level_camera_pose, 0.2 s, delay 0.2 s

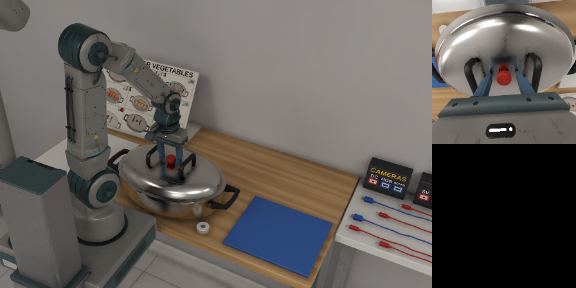R -110 917 1272, 4 100 8, -89 0 45, 54. Base. Camera 1067, 2 56 83, 100 -4 0
R472729568504600508411500545054 B500500500

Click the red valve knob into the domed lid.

R472721568504600508411500545065
